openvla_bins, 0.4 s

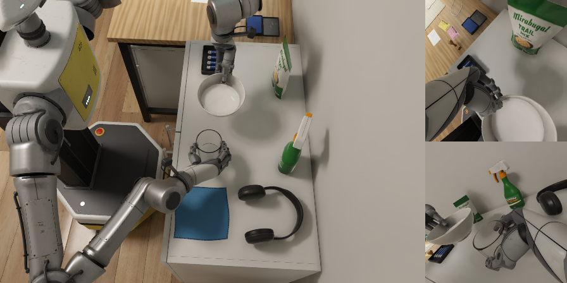R -12 14 1027, 4 -61 79, 100 5 -2, 68, tips 12 10 134, 25 93 135, 6 95 135, -11 93 131. L 38 -204 1055, -12 89 43, -18 41 -89, 1, tips 18 -44 133, 26 -61 135, 7 -61 136, -11 -60 131. Camera 976, 1 -46 -89

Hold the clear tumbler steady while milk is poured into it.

128 128 128 128 128 128 131 127 120 130 128 133 129 128 131 129 128 128 128 113 148 89 149 135 126 0 128 129 129 128 128 128 128 128 128 128 128 128
